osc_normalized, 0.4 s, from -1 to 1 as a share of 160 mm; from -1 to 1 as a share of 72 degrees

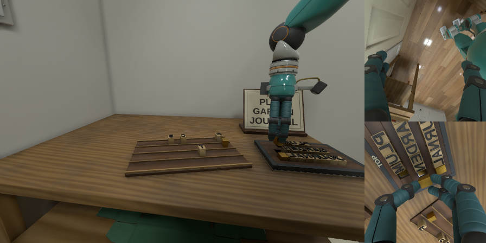R 254 -499 58, -10 15 -98, -26 95 17, 14, tips 0 -17 145, 12 16 147, -12 12 145. L 193 339 274, 1 0 -100, -50 -87 -1, 126, tips 0 75 145, 12 -74 147, -12 -74 147. Base. Head -46 16. Camera 168 -67 199, 67 -69 -27, -72 -70 0

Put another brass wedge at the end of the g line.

[-0.015, -0.007, -0.044, 0.001, 0.001, 0.015, 1.00, 0.000, 0.000, 0.000, 0.000, 0.000, 0.000, 0.000, 0.000, 0.000, 0.000, 0.000, 0.000, 0.000, 0.000, 0.000, -1.00, 0.000, 0.000, 0.000, 0.000, 0.000, 0.000, 0.000, 0.000, 0.000, 0.000, 0.000, 0.000, 0.000, 0.000]
